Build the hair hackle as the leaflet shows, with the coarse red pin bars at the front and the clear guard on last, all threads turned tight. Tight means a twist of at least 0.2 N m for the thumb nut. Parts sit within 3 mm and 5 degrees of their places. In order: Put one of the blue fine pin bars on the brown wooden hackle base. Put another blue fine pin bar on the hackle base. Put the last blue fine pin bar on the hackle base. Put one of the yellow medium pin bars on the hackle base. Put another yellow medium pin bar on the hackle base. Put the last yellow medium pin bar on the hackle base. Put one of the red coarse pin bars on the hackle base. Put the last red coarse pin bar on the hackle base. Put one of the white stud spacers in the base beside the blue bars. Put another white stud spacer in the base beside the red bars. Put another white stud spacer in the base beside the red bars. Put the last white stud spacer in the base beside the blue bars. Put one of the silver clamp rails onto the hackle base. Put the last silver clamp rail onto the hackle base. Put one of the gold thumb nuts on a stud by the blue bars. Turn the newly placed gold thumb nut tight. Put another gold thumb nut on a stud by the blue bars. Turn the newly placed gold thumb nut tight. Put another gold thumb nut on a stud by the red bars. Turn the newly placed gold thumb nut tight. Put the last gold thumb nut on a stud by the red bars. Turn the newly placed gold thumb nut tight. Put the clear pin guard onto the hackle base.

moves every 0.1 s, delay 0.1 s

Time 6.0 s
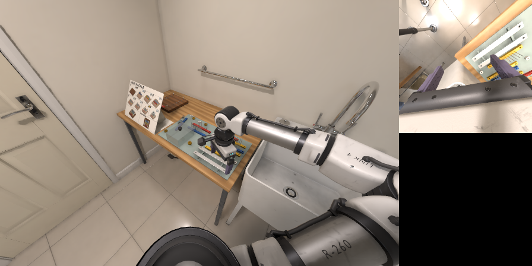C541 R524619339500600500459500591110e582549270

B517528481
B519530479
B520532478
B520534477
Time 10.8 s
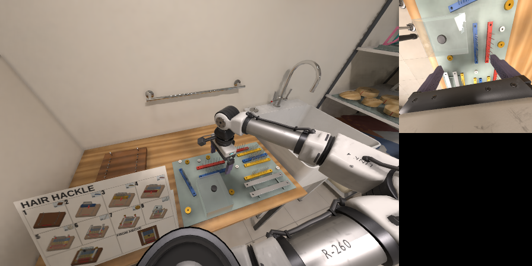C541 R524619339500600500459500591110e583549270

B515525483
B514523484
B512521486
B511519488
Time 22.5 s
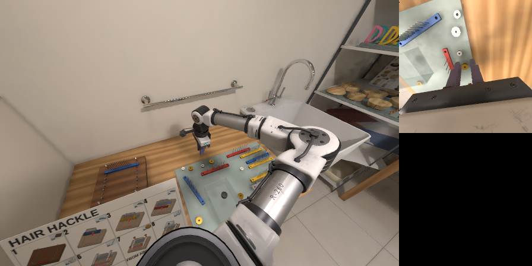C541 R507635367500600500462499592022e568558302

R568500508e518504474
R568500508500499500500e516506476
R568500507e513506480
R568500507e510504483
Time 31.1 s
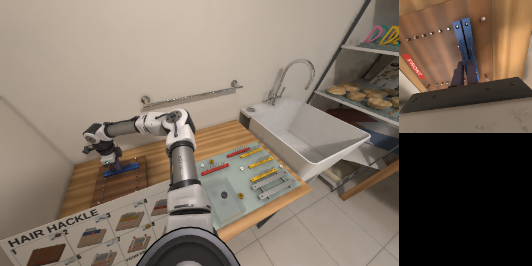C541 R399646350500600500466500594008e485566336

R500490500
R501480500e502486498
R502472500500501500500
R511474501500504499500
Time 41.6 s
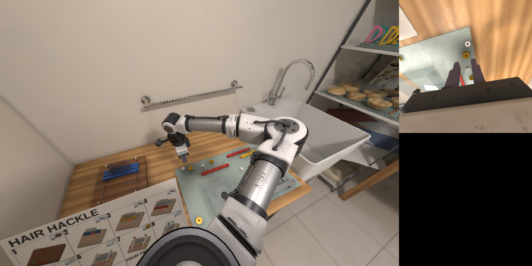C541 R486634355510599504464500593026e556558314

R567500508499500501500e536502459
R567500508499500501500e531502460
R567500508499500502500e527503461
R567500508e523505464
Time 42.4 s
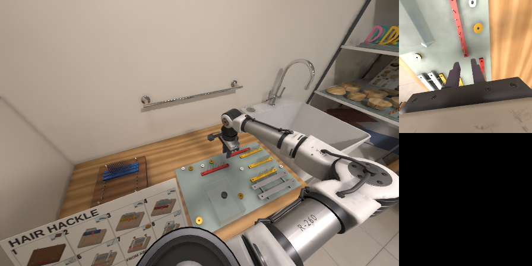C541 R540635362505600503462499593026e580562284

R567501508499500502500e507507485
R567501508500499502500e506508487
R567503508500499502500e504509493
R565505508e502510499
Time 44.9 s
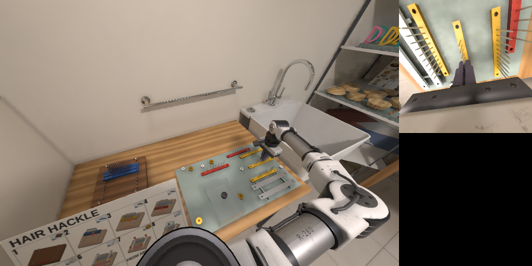C541 R592652368501600500462500592002e584578279

R500493500
R498485500
R492471499
R484459497e501478493
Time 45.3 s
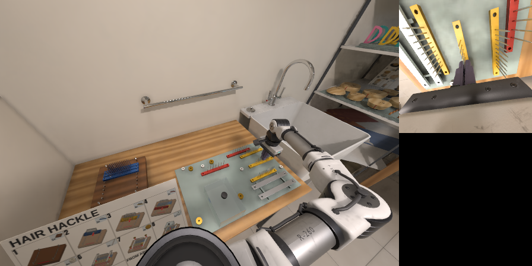C541 R592650368501600500462500592002e584576279

R471453495e500470492
R458455494e499472493
R446465493e498476495
R440475491e497481499
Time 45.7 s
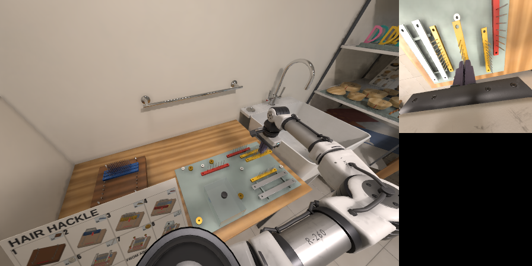C541 R581632366501600500462500592002e584566276

R436486491e497488502
R434493491e496491506
R433498491500501501500e494492512
R433500491e493493515
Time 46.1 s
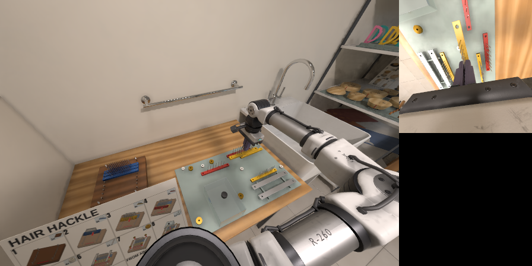C541 R556625362501600500462500592002e583560276

R433500491e490494521
R433501490e489495523
R433500490e486495527
R434500491e483495530
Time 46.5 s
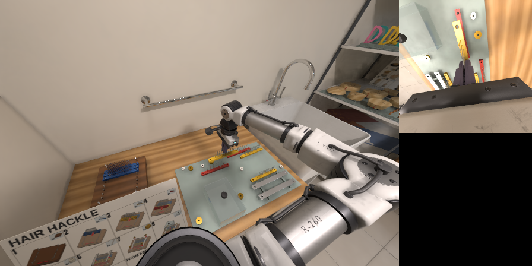C541 R530625359501600500463500593002e579557284

R434500491e479496534
R434500491499501501500e476494535
R433499490e472495537
R433500490e468495538
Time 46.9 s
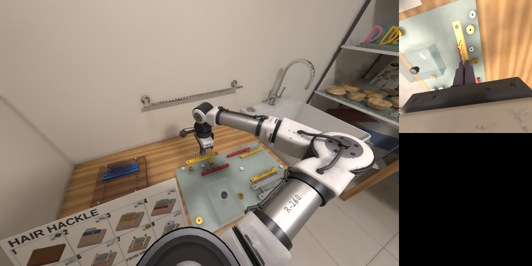C541 R503625355500600500463500593002e571554297

R433500491e464497539
R434500491e460497538
R434500490500501500500e457499537
R434500490e453499535
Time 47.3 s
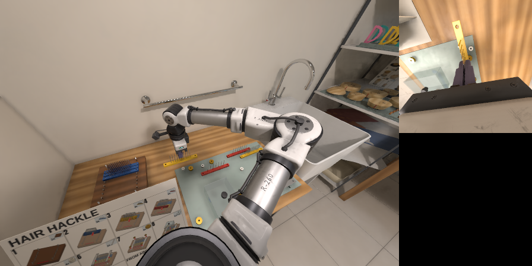C541 R476625351500600500464500593002e556553312

R434499491e450499532
R434500491e447500529
R434499491e444502526
R433500490e442502522
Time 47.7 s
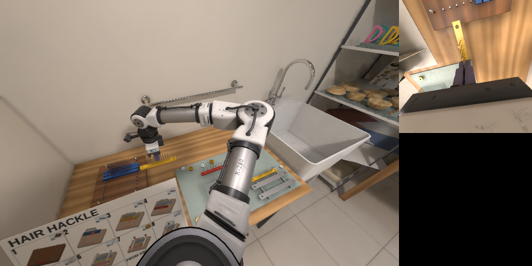C541 R450625347501600500464501593002e536552326

R433501490500501501500e440503518
R434503490e440505514
R437505491e441507510
R442508492e445509506
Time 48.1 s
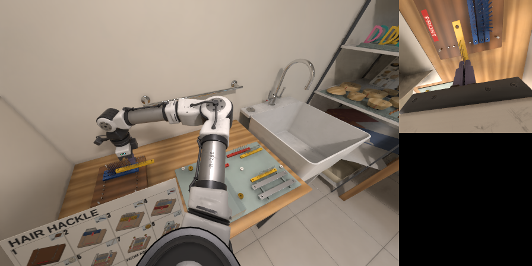C541 R423626343500600499465501594002e511554333

R454512494
R468517496
R484526498
R494531500
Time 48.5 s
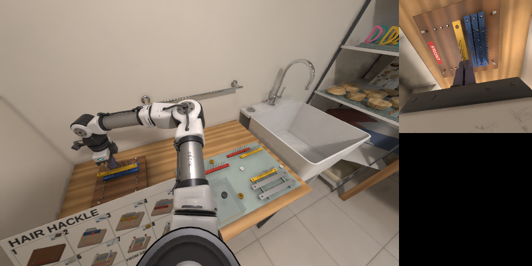C541 R404630341500600500465501594002e493558335

R500528501e498512502
R500518500
R500508500
hold
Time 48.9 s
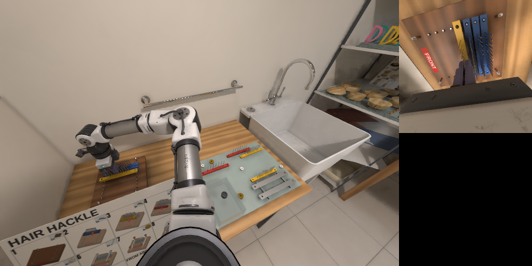C541 R402641341500600500465500594002e490563336

hold
hold
R501502500500501500500
R500505500
R500509500
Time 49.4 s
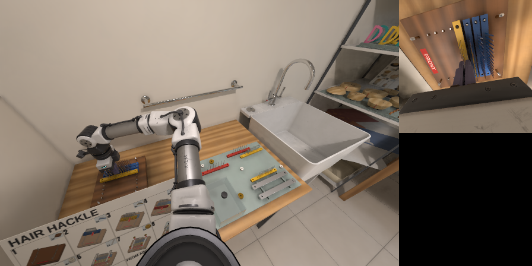C541 R402642341500600500466500594002e490564336

R500509500
R500509500
R500507500
R500505500
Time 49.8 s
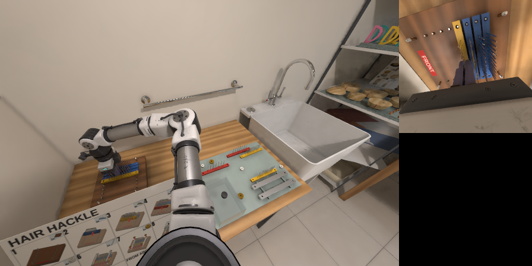C541 R402645341500600500466500594002e490566336

hold
hold
R500501501500500500510
R500501501500500500508
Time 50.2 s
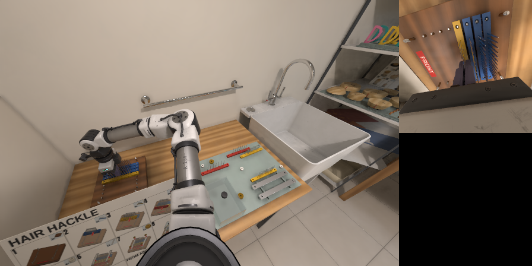C541 R402646341500600500466500594002e490567336

hold
hold
hold
hold
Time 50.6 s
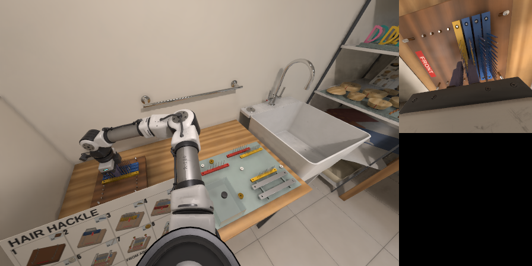C541 R402646341501600500466500594010e490567336

R500499500
R500493499
R501485500
R502476500e505485498
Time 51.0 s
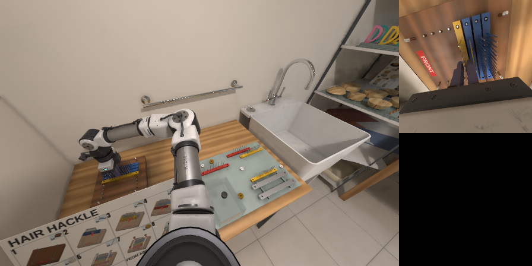C541 R402644341500600500466500594010e490566336

R506473500e508483498
R519478500e521483498
R536488501500500500516e537489499
R554495503e553491497
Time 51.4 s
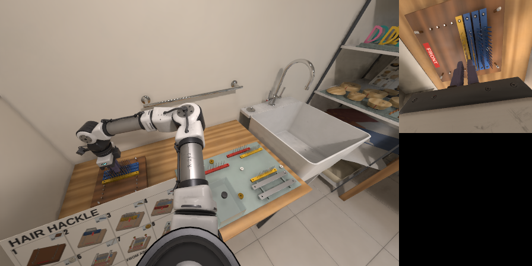C541 R410635341500600500466500594010e498559336

R564497503500499500500e562491493
R570499503e565492488
R570499502e565493483
R570500502e565495478
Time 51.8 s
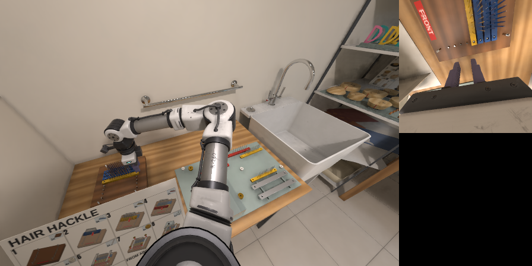C541 R433635342500600501465499594026e517557333

R570500503e564493472
R571500503500499500500e561495467
R571500503e557496463
R571501503499499499500e556498459
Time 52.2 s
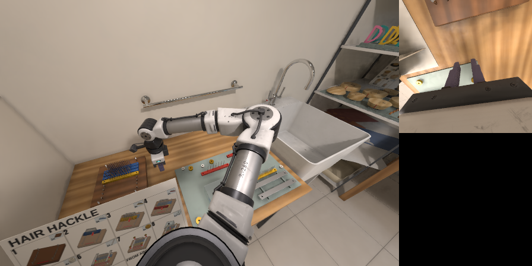C541 R464634343499600501464499593026e549554318

R570501503e550500457
R570500503500499499500e546499453
R570500502e542499450
R570500502e537499449
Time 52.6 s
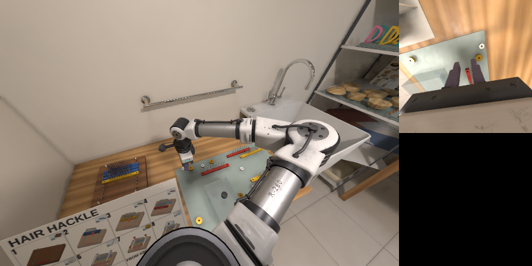C541 R493634344500600501463499593026e568554300

R570500502e532501450
R570500503e526501452
R570500503500499500500e522502453
R570500503e518504456
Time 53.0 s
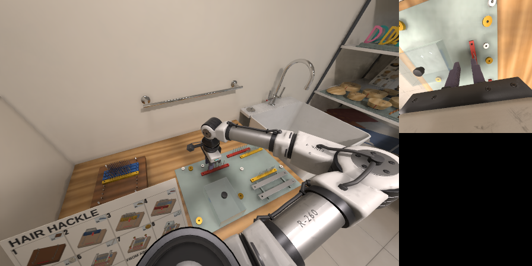C541 R517634345500600500463499593026e578554285

R570500503500499499500e514505462
R570500503e511505466
R570500503e508506472
R570501502500499500500e507507474
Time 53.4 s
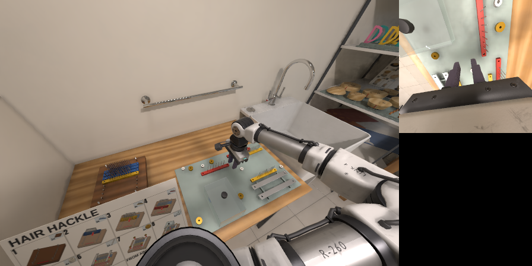C541 R545634346500600500462500592026e584556268

R570502502e505507480
R569503503e504508485
R566505503e503509492
R557509502
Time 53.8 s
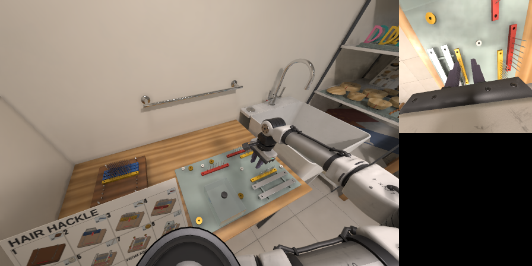C541 R573635347499600500461500592026e587559260

R545512501500499499500
R527513501
R511513502
R502508501
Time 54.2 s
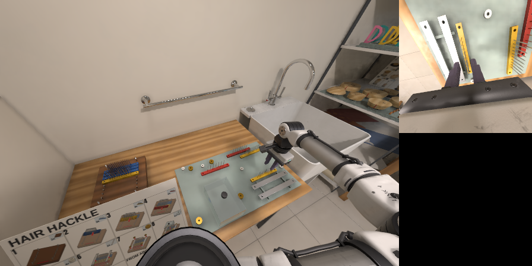C541 R589640347500600500460500592026e588564258

hold
R500500500
hold
hold
R499507500
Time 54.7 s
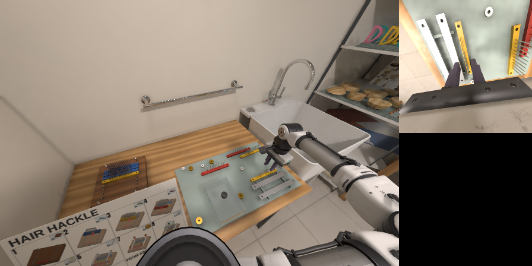C541 R589641348500600500460500592026e588566259

R499514499500501500500e500503502
R499521499
R500521500
R500518500
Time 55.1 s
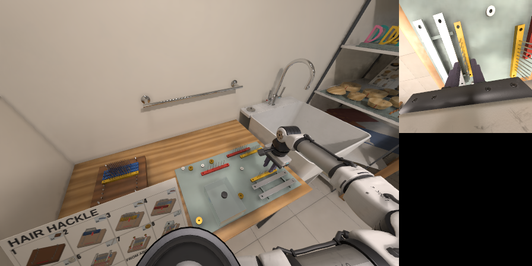C541 R589646347500600500461500592026e588567259

R500513500500500500474
hold
hold
hold
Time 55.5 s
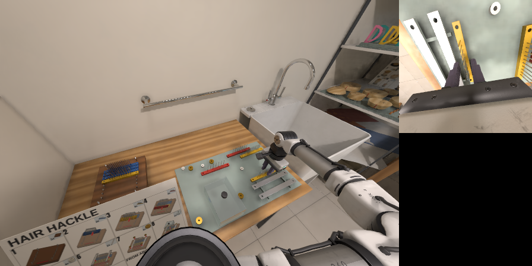C541 R589651347500600500461500592026e588570260

R500500500
hold
R500499500
R499493500
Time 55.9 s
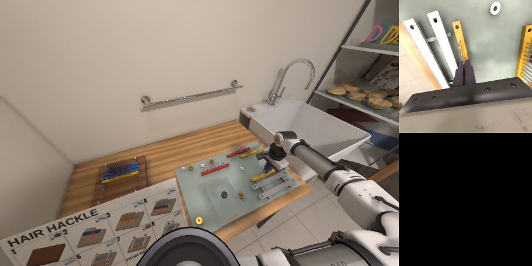C541 R589651347500600500461500592002e588570260

R497485500
R489472500e499484496
R478463499e498477495
R462461497e496472498
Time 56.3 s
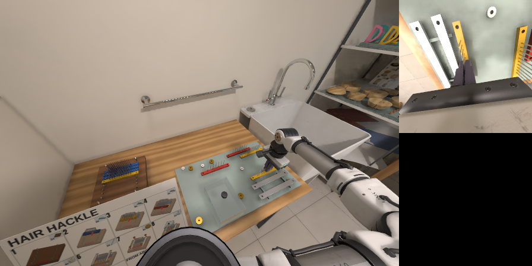C541 R587646347500600500461500592002e588568259

R448467496e495475501
R439475497e495480505
R435484496e495486511
R433493496e495489516
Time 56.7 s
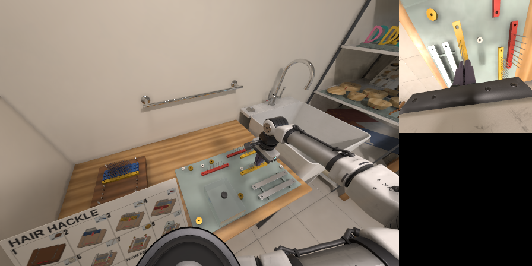C541 R569632346501600500461500592002e586558259

R432498496500501501500e494492521
R432499496e492492526
R433500496e491494529
R433500496e488495535
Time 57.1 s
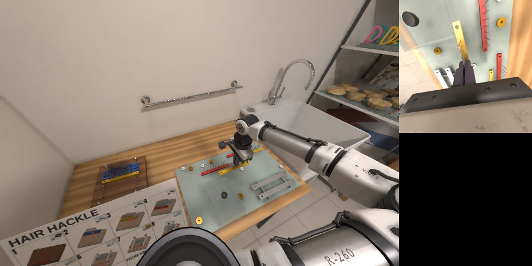C541 R542631345500600500462500593002e584553267

R433500496500501500500e486496539
R432500496e482495543
R432500496e477494546
R432500495499500501500e474496547
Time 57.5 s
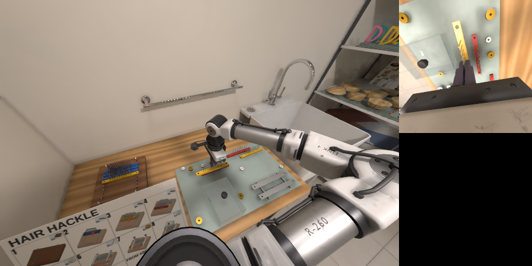C541 R515631343501600501463500593002e578551282

R433500496e469498548
R433500496e464500549
R433500496500501500500e459499548
R433499495e455499546
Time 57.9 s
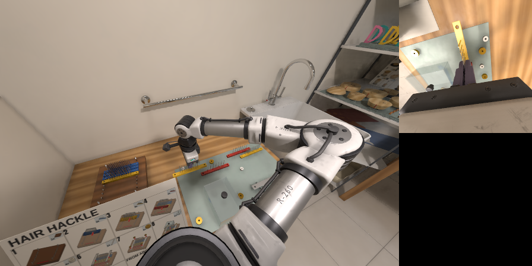C541 R484631341500600500463501593002e561550307

R433499496e451500543
R433499496e448500539
R433500496500501501500e444502535
R433500495e442503531
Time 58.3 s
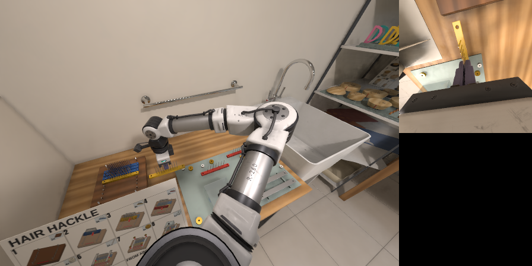C541 R461630340501600500464501593002e545550319

R433500495e440505527
R432501496e438506523
R433503496e438507518
R434507496e437511514
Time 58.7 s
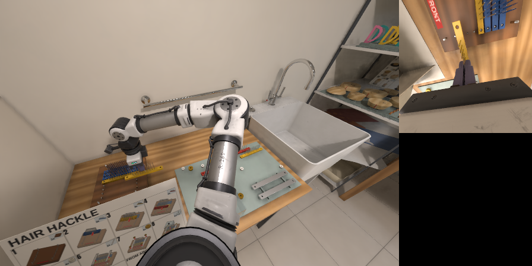C541 R434631338501600500465501594002e521551331

R438512496500501501500e440515510
R449518497e450516506
R462521498
R480520500
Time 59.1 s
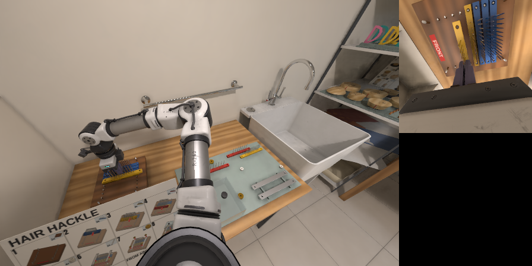C541 R409635336500600499466501594002e497557335

R492515500
R500508501
R501503500
hold
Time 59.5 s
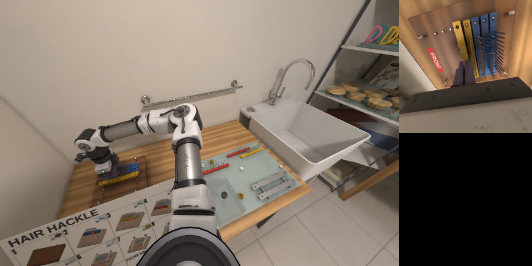C541 R404642336500600500466500594002e491561336

R500500500
hold
R500501500
R500504500
R500507500501501500500
R500508500
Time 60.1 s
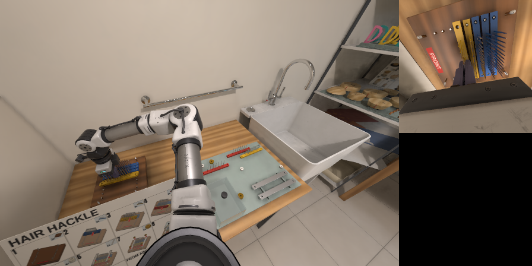C541 R404642336500600500466500594002e491562336

R500508500
R500508500
R499506500
hold
